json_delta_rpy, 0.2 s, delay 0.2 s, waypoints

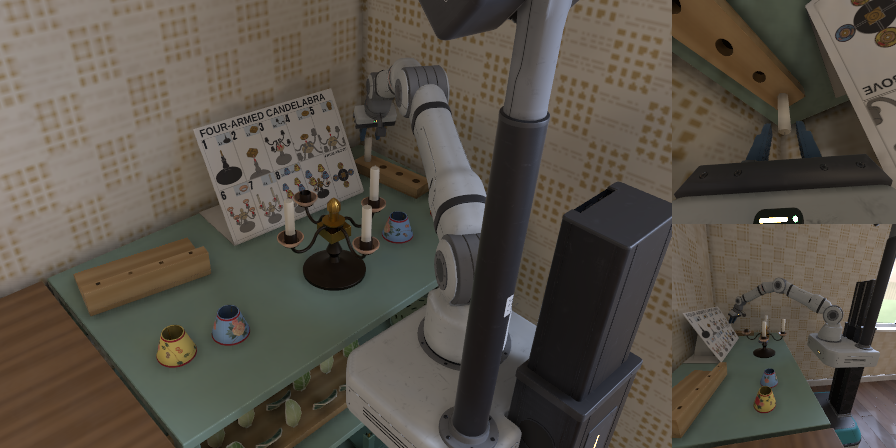R 775 -426 122, 44 -24 -87, 49 87 0, 34. Base. Camera -419 694 928, 64 -53 -56, -64 -77 -1

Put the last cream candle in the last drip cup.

{"arm": {"position": {"x": 14.7, "y": -7.7, "z": -28.2}, "rotation": {"roll": -0.3, "pitch": 0.3, "yaw": 0.5}}, "base": {"forward": 0.1, "left": 0.0, "turn_left": 0.0}}
